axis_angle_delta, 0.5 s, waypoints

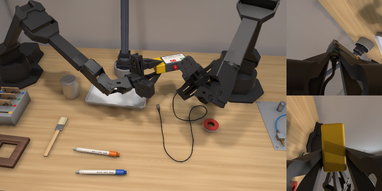R 161 148 154, -61 79 0, -15 -12 98, 32. L 181 244 167, -94 -28 -18, 33 -74 -59, 15. Camera 870 134 662, -74 -5 -67, -7 100 1

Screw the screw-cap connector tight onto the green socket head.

right position: 0.0 0.0 0.0; rotation: -0.51 -0.16 -0.84 0.2; gripper: 2.3
left position: 0.0 0.0 0.0; gripper: 4.5
